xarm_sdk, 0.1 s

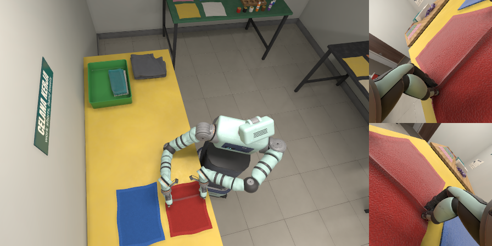R 502 -361 15, 0 0 -100, 92 40 0, 1, tips 13 28 105, 18 42 106, 4 42 104. L 413 -160 15, 0 0 -100, -92 -39 0, 0, tips 13 -30 105, 18 -42 105, 4 -42 105. Base. Camera 761 -346 1532, -50 -2 -87, -19 98 9
right.set_servo_cartesian([502.3, -361.4, 15.0, 179.8, 0.1, 113.5])
right.set_gripper_position(13)
right.move_thumb(13.1, 28.3, 104.8)
right.move_index(18.2, 42.5, 105.5)
right.move_middle(4.4, 41.8, 103.7)
left.set_servo_cartesian([412.6, -160.0, 14.6, 180.0, -0.1, -67.0])
left.set_gripper_position(0)
left.move_thumb(12.6, -29.8, 104.8)
left.move_index(18.3, -41.6, 105.4)
left.move_middle(3.6, -41.7, 104.9)
base.move(0.0, 0.0, 0.0)

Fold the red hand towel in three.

right.set_servo_cartesian([503.4, -362.0, 16.0, 179.8, 0.1, 113.5])
right.set_gripper_position(0)
right.move_thumb(19.9, 72.3, 76.8)
right.move_index(13.9, 13.6, 86.5)
right.move_middle(4.1, 29.0, 96.4)
left.set_servo_cartesian([413.1, -159.9, 15.8, 179.9, -0.1, -67.1])
left.move_thumb(19.7, -72.8, 76.3)
left.move_index(13.0, -11.7, 85.4)
left.move_middle(4.6, -27.6, 95.9)
base.move(0.0, 0.1, 0.0)
